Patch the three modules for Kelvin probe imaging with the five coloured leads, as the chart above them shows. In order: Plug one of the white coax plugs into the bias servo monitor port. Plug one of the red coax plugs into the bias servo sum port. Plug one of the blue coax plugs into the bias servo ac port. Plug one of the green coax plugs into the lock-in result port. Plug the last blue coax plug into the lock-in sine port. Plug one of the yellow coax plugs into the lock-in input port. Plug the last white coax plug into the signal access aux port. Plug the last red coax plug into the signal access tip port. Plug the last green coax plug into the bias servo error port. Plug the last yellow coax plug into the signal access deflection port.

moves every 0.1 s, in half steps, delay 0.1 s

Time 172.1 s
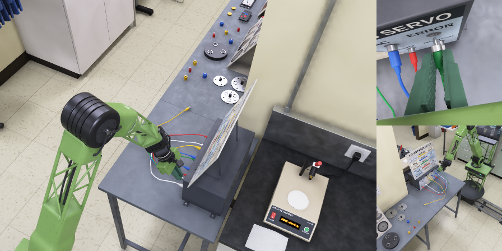C551 R513847452546586478456500410012e443698414

R511500495
R511500495
R512502494
R515502493
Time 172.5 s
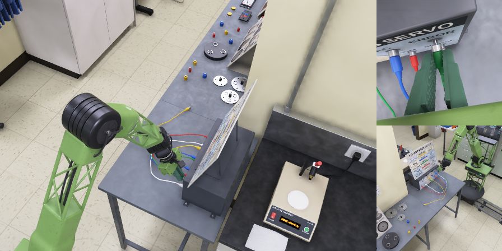C551 R514847452545586478456500410012e444698414

R515502493
R517502493
R517502492
R518500491
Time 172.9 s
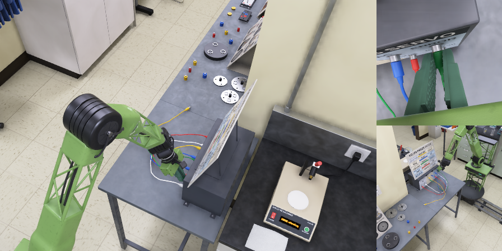C551 R515847451545587478457500410012e445698413

R500500500500500500500
R500502500499500497500
hold
hold
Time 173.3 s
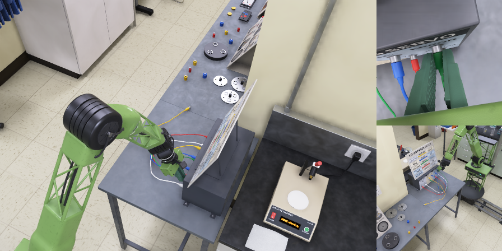C551 R515847451546586478457500410012e445698413

hold
hold
R501502498498502499500
R500502500
hold
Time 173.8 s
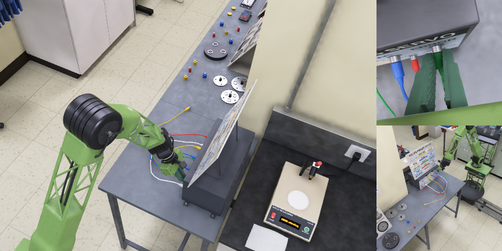C551 R515847451546586477456500410012e445698414

hold
R498502499500500500513
hold
R500500500
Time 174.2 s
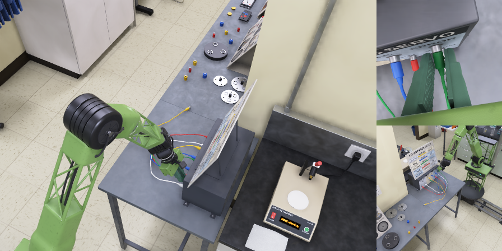C551 R515847451546586477456500410025e445698414

hold
R492490509500498500500
R477474523500492500500
R464462548500486500500
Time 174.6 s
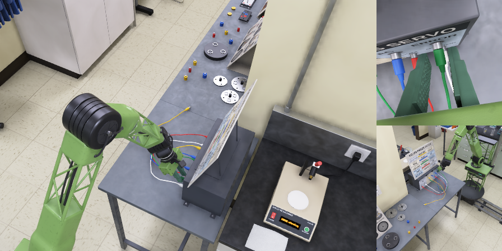C551 R513845453546586478458500409025e442697413

R464460577500480500500
R472470604499474502500
R481480623502468501500
R487490635502464501500
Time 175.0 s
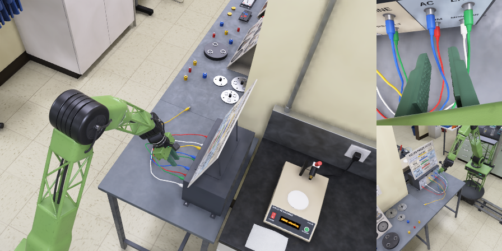C551 R506838474549586488476500403025e435696418

R494498639500462500500
R501506639500460500500
R506512640502458501500
R510514638502458501540
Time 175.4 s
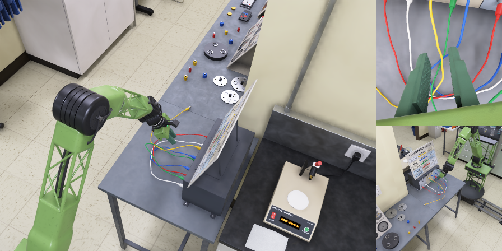C551 R505838504550586502505499400025e434703430

R510518638503458499540
R512522637503460499539
R515526637502460501500
R516532635502460501500
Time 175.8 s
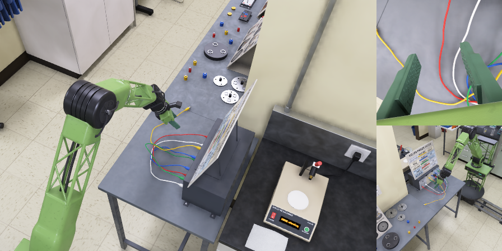C551 R507843534547587516534499406067e438714444

R517534633503462499500
R519540625503468499500
R519546610503472499500
R518546583503478499500
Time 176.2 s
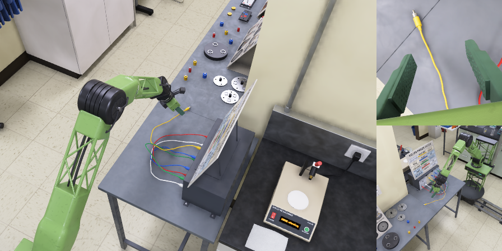C551 R510851561541587528556500417068e443729459

R517544553501486498500
R512534528500492500500
R506516512502496501500
R503502499
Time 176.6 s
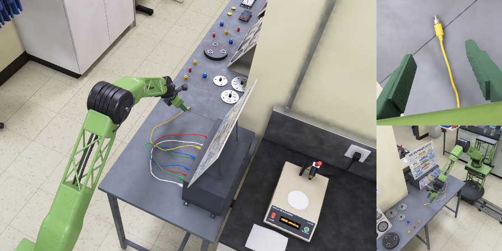C551 R512858569539587531562500422068e446736464

hold
hold
hold
R515512510500500500460
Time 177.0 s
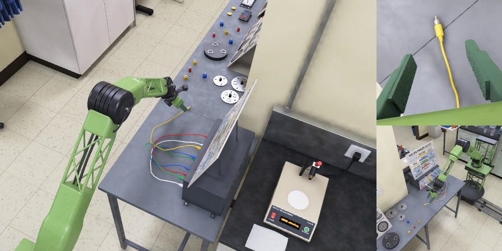C551 R512858568539587531562500422068e447736464

R531528522500498500460
R544554531498498499460
R543566529499500497469
R530560523
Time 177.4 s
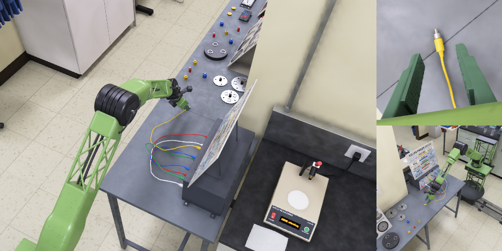C551 R520868574539587531563499422029e452746470

R514540512501498498493
R505520503
R502514501
R500508500
